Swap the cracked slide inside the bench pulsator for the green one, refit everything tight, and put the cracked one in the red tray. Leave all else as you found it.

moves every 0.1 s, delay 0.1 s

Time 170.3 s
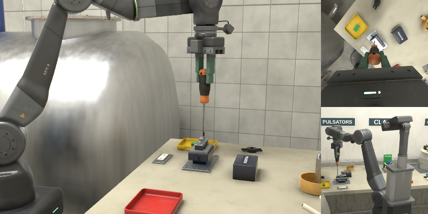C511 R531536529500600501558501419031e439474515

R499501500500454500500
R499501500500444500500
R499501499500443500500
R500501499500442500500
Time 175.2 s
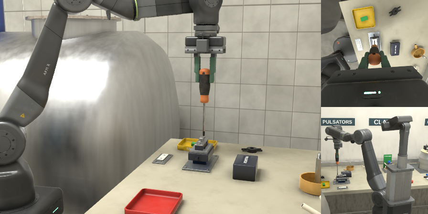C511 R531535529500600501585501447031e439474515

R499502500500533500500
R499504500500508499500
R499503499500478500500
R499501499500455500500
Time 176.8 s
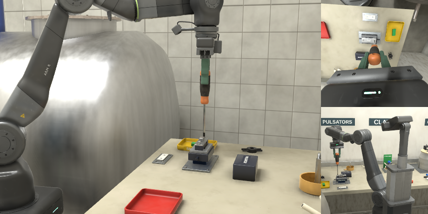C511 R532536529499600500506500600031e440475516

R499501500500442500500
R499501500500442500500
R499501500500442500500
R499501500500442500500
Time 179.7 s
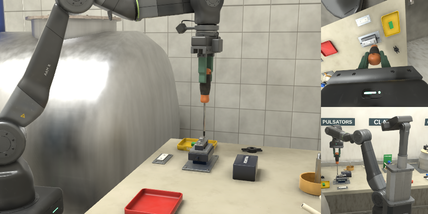C511 R532535529499600501559500581031e440475516

R498499499500557499500
R499499499500557499500
R498498499501557500500
R498499499501557500500
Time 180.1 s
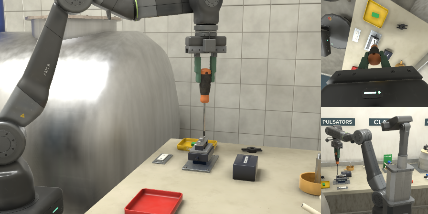C511 R532535529500600501600500497031e440474515

R498499499500557500500
R498499500500557500500
R499499500500553500500
R499501500500533500500
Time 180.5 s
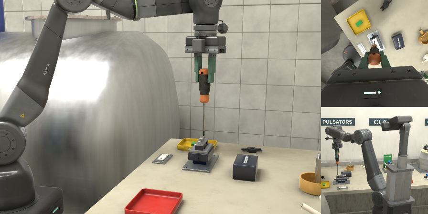C511 R531535529500600501572500430031e439474515

R499504500500508500500
R499503499500478500500
R499501499500455500500
R499501499500445500500
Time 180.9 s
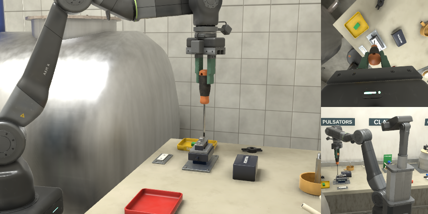C511 R531536529500600500575500433031e439474515

R499501500500442500500
R499501500500442500500
R500501500500442500500
R500501499500442500500
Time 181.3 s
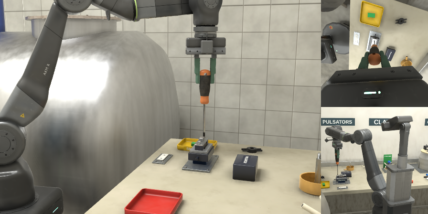C511 R531536529500600500599500512031e439474515

R500501499500442500500
R499501500500442500500
R499501500500442500500
R499501500500442500500
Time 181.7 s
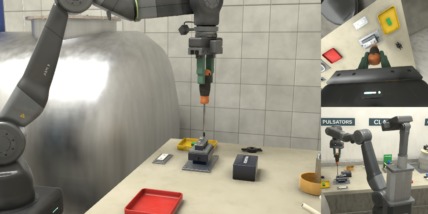C511 R532536529500600500556500583031e440474515

R500501500500442500500
R500501500500442500500
R499501500500442500500
R499501500500442500500
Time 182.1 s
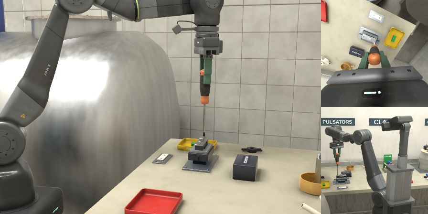C511 R532536529499600500475500597031e440475516

R499501501500441500500
R499501500500441500500
R498501500500442499500
R498501500501442499500
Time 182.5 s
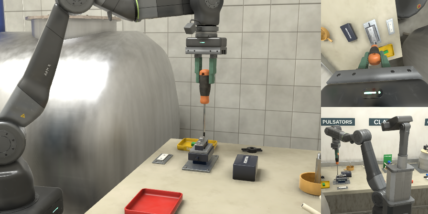C511 R531536529500600499406500534031e440474516

R499501500500442500500
R499501500500442500500
R499501500500446500500
R499501500501465500500
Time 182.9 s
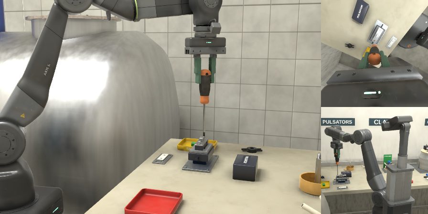C511 R531536529500600499408500462031e440474516

hold
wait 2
R499498500
R499496500501503500500
R499495500501523500500
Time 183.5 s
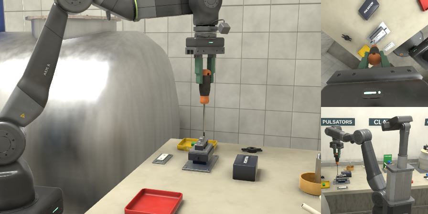C511 R531536529500600499417500444031e440474516

R499497500501545500500
R499499499500555500500
R499499499500557500500
R499499500500557500500
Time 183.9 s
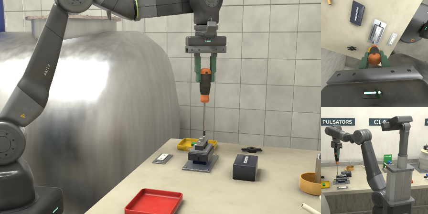C511 R532535529500600500400500496031e440474516

R499499499500557500500
R499499499500557500500
R499498499500557500500
R499499499500557500500
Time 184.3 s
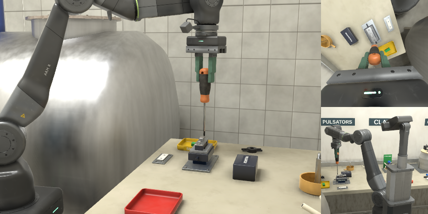C511 R532535529500600500431500573031e440474516

R499499499501557500500
R499499499501557500500
R499499499500557500500
R499499499500557500500
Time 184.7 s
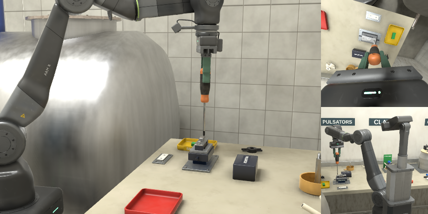C511 R532535529499600501510499599031e440475516

R499499499500557500500
R498499499500557499500
R498499499500557499500
R498498499500557500500
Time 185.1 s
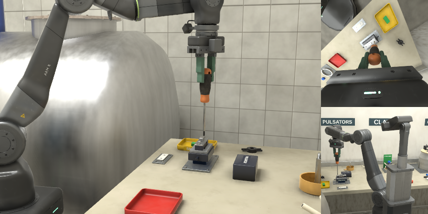C511 R532535529500600501582500558031e440474515

R498499499501557500500
R498499499501557500500
R498498499500557500500
R499499500500557500500
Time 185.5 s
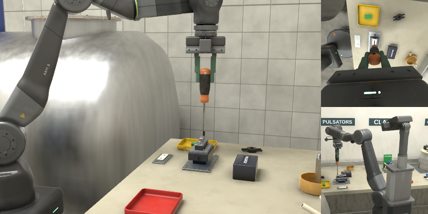C511 R531535529500600501594500466031e439474515

R499500500500553500500
R498502500500533500500
R498504499500508500500
R499503500500478500500
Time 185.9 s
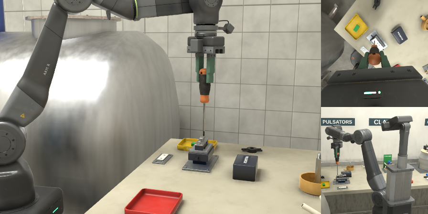C511 R531535529500600500558500419031e439474515

R499501500500455500500
R499501500500445500500
R499501499500442500500
R500501499500442501500
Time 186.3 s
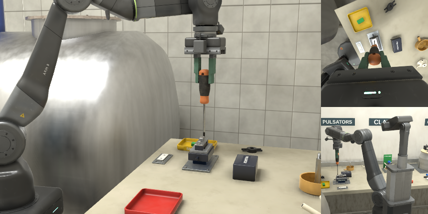C511 R531536529501600500591499459031e439474515

R500501500500442501500
R500501500500442500500
R499501500500442500500
R499501500500442500500
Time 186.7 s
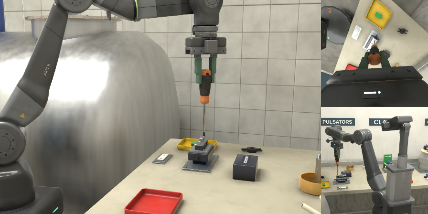C511 R532536529500600500591500542031e440474515

R500501500500441500500
R500501500500441500500
R499501500500442500500
R499501500500442500500
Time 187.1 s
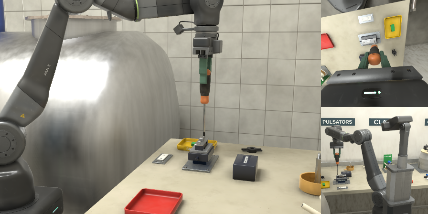C511 R532536529499600500517500599031e440475516

R499501500500442500500
R499501500500442500500
R499501500500442500500
R499501500500442500500
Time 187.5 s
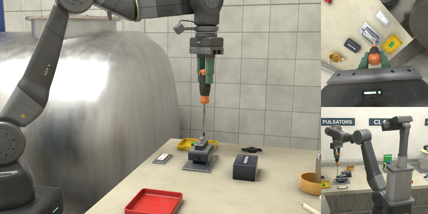C511 R532536529499600500437500577031e440475516

R499501500500442500500
R499501500500442500500
R499501500500441500500
R498501500501441500500
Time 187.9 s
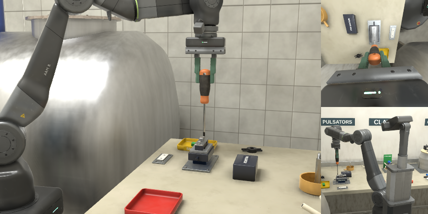C511 R532536529500600499401500514031e440474516

R498501500501446500500
R499501500501466500500
R499501500501487500500
hold
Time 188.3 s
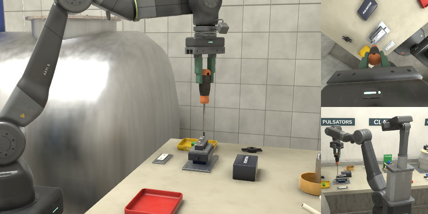C511 R531536529500600499417500444031e440474516

hold
R499498500
R499496500500503500500
R499495501501523500500
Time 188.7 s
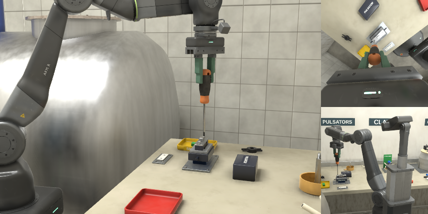C511 R531535529500600499416500445031e439474516

R499497500501545500500
R499499499500555500500
R499499499500557500500
R499499500500557500500
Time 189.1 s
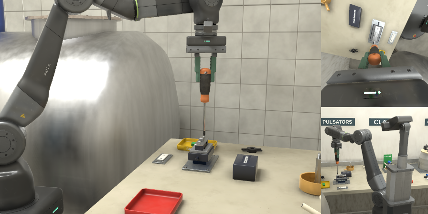C511 R532535529500600500402500517031e440474516

R499499499500557500500
R499499499500557500500
R499499499500557500500
R499499499501557500500
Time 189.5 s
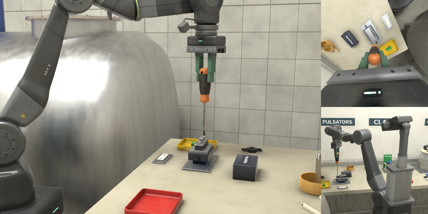C511 R532535529499600500448500586031e440475516

R499499499501557500500
R499498499500557500500
R499499499500557500500
R499499499500557500500
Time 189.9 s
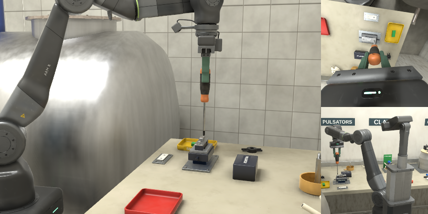C511 R532535529499600500531500595031e440475516

R499499498500557500500
R499499499500557500500
R498499499500557499500
R498499499500557499500
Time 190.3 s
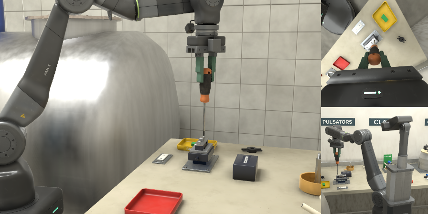C511 R532535529499600500587500549031e440475516

R498498499501557500500
R498499500501557500500
R498499500500557500500
R498499499500557500500
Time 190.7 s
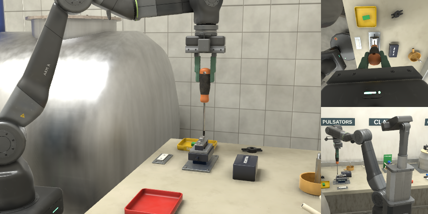C511 R531535529500600501594500466031e440474515

R499499499500553500500
R499502499500533500500
R499504500500508500500
R498503500500478499500
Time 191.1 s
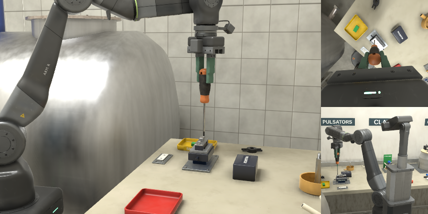C511 R531536529500600500558500419031e439474515

R499501500500455500500
R499501500500445500500
R500501499500442501500
R499501499500442500500
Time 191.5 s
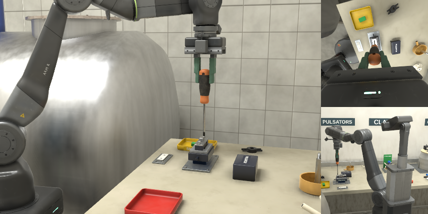C511 R531536529501600500595499469031e439474515

R499501500500442500500
R499501500500442500500
R500501500500442501500
R500501500500442501500
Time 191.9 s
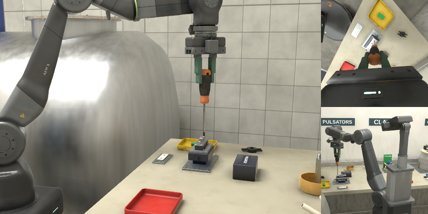C511 R531536529500600500586500552031e439474515

R499501500500442500500
R499501500500442500500
R499501500500442500500
R499501500500441500500
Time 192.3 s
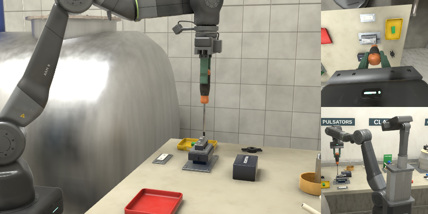C511 R532536529499600500517500599031e440474516

R499501500500441500500
R499501500500442500500
R499501500500442500500
R499501500500442500500
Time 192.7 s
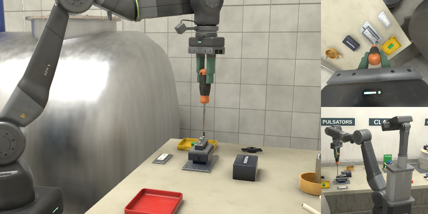C511 R532536529499600500428500570031e440475516

R499501500500442500500
R499501500500442500500
R498501500500442499500
R498501500500442499500
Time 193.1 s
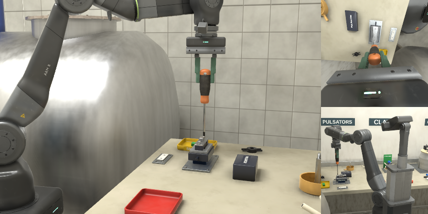C511 R531536529500600499400500492031e440474516

R499501500500446500500
R499501500500465500500
R499501500
R499501500501497500500
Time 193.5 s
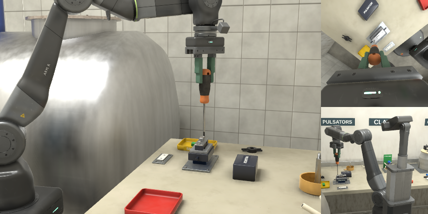C511 R531536529501600499417500444031e439474516

hold
hold
R499498500
R499496500501504500500
R499496500501523500500
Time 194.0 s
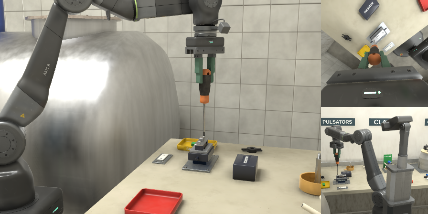C511 R531535529500600499417500444031e439474516

R499497500501545500500
R499498500500555500500
R499499499500557500500
R499499499500557500500
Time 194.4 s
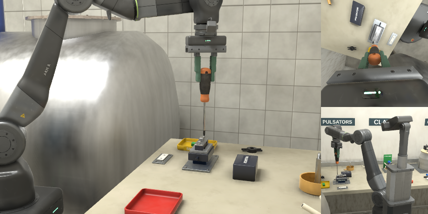C511 R532535529500600500400500496031e440474516

R499499499500557500500
R499499499500557500500
R499499499500557500500
R499499499500557500500
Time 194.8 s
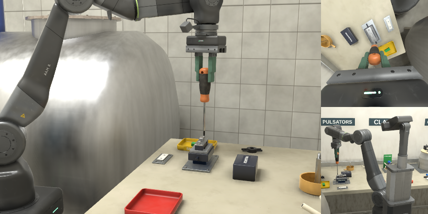C511 R532535529500600500431500573031e440474516

R499499499501557500500
R499499499501557500500
R499498499500557500500
R499499499500557500500
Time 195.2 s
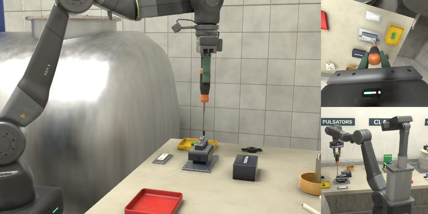C511 R532535529499600501521500598031e440475516

R499499499500557500500
R499499499500557500500
R498499499500557499500
R498499499500557499500
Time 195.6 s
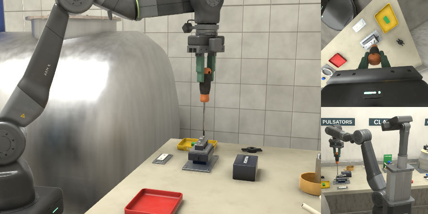C511 R532535529499600501587500549031e440474515

R498498499500557500500
R498499499501557500500
R498499500501557500500
R498498500500557500500
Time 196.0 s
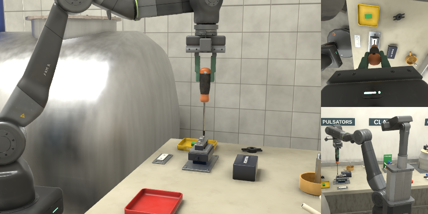C511 R532535529500600501597500476031e439474515

R499499500500553500500
R499502499500533500500
R498504499500508500500
R499504499500478500500
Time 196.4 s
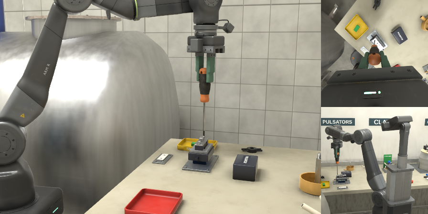C511 R531535529500600501558501418031e439474515

R499504499499454500500
R500504499499443500500
R500504499499440500500
R501504499499440500500
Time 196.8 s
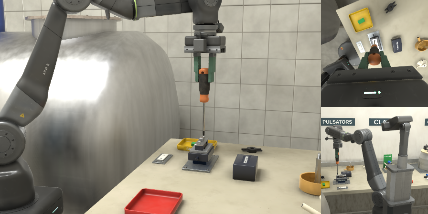C511 R531535529500600501592500460031e439474515

R500504499499440500500
R500504500500440500500
R500504500500441499500
R501504500500441499500
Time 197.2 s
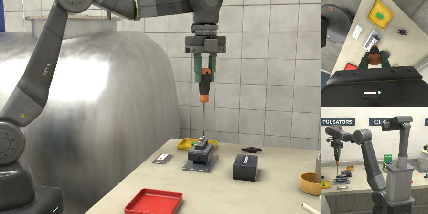C511 R531535529499600501589500546031e440474515

R501504500500440500500
R501504501500440500500
R500504501500440499500
R500504501501440499500
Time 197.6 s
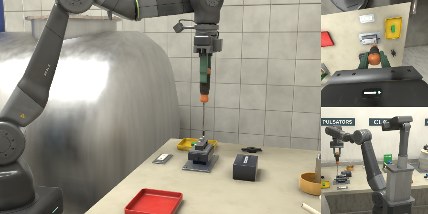C511 R532535529499600500522501597031e440475516

R500504501501440500500
R500504501501440500500
R499504501501440500500
R499504501501440500500
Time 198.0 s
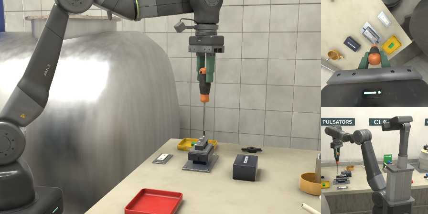C511 R532535529500600499439501579031e440475516

R499504501500440500500
R499504501500440501500
R499504501501440501500
R498504500501440501500
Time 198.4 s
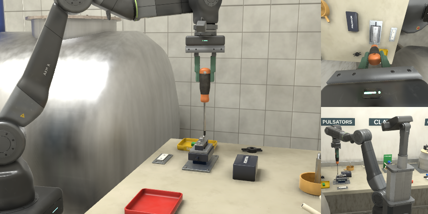C511 R532535529501600499400501504031e440474516

R498502500500441500500
R499502500500441500500
R499502500500441500500
R499502499500440500500
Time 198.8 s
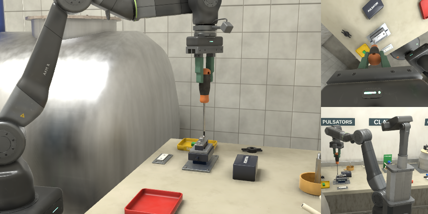C511 R531535529500600499442500419031e439474516

R499502499500444500500
R499502499500465500500
R499502500500487500500
hold
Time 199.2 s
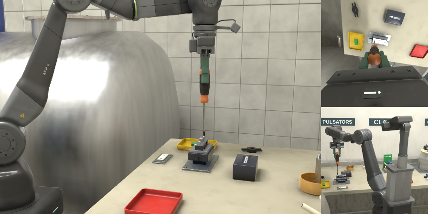C511 R531535529501600500500500400031e439474515

hold
R499499500
R499496500501503500500
R499495500501523500500
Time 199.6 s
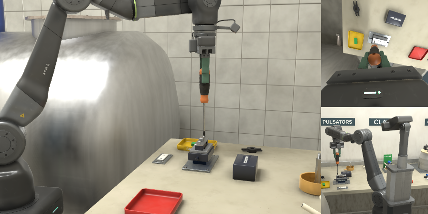C511 R531535529501600500501500400031e439474515

R499497499500545500500
R499499500500555500500
R499499500500557500500
R499498500500557500500
